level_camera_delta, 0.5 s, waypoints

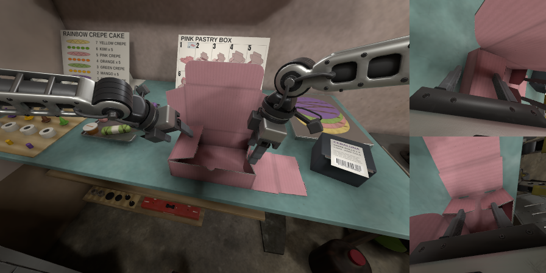R 133 312 297, -17 98 5, -19 1 -98, 59. L -79 306 351, 43 80 42, 90 -40 -16, 70. Base. Camera 389, 0 66 75, 100 0 0

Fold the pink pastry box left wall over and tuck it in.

R501508500499500499501 L515536504514499527487 B500500500
